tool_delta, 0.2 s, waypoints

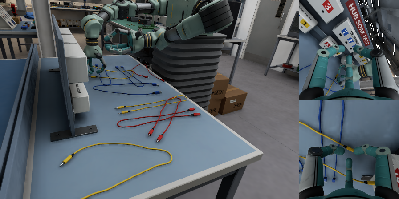R -271 356 962, -1 100 0, -100 -1 -4, 26, tips 0 -21 133, 18 10 133, -18 10 133. L -160 167 807, -95 11 -29, -10 -99 -3, 25, tips 0 21 146, 18 -10 146, -18 -10 146. Base. Camera 384, 4 46 89, 100 -8 0

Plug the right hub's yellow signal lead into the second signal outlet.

R485499480500500500500t500501500i500500500m500501500 L500500500500500500501t500500500i500500500m500499500
